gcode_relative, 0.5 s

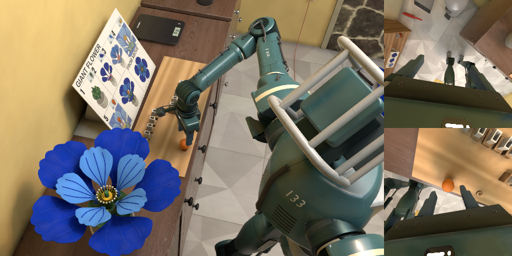R 243 -427 90, 1 0 -100, 19 -98 0, 56. L 407 235 297, 0 0 -100, 0 -100 0, 110. Base. Camera 467 447 1242, -17 -61 -78, -98 21 5

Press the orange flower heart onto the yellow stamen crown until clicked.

T1 G91 G1 X0.1 Y-0.8 Z-15.8
